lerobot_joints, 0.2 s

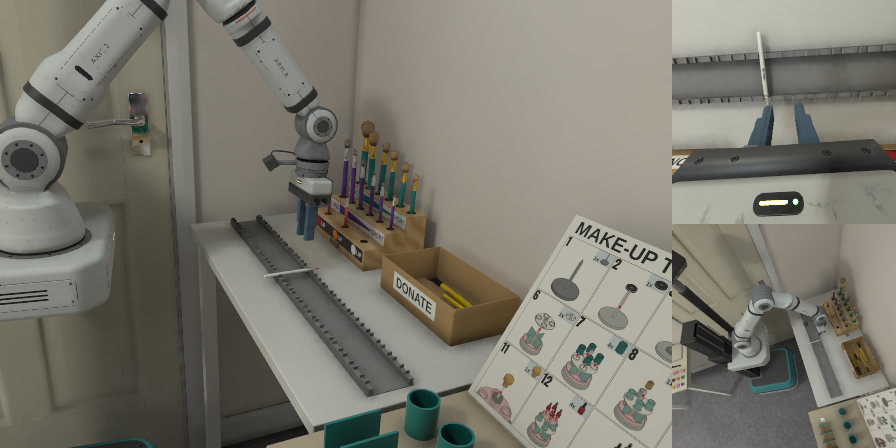R joints -3 34 109 -4 42 -3, 549 19 89, -8 -5 -100, -16 99 -3, 26. Torso joints 467. Camera 259 -1057 522, 29 89 -35, 95 -30 4
{"j1.pos": -3.3, "j2.pos": 34.4, "j3.pos": 109.0, "j4.pos": -3.6, "j5.pos": 41.5, "j6.pos": -2.9, "grip.pos": 24, "t1.pos": 466.7}

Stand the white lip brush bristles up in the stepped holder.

{"j1.pos": -2.1, "j2.pos": 38.4, "j3.pos": 103.5, "j4.pos": -3.9, "j5.pos": 52.9, "j6.pos": -3.3, "grip.pos": 24, "t1.pos": 466.7}
